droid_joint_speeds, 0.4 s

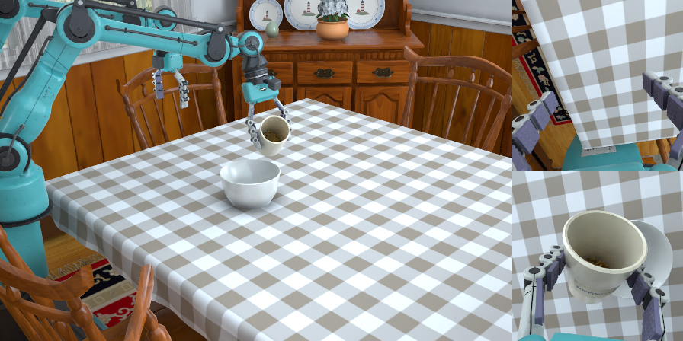R joints 23 36 105 -17 82 -90, 611 -508 169, 2 -32 -95, -92 36 -14, 74. L joints -27 32 102 0 90 27, 571 -100 187, 0 0 -100, 0 -100 0, 116. Torso joints 22. Camera -431 -1638 775, 60 69 -41, 75 -66 -3

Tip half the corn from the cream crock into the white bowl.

[-0.11, -0.21, 0.09, 0.29, 0.02, 0.50, 0.44, 0.00, 0.00, 0.00, 0.00, 0.00, 0.00, 0.00, 0.000]
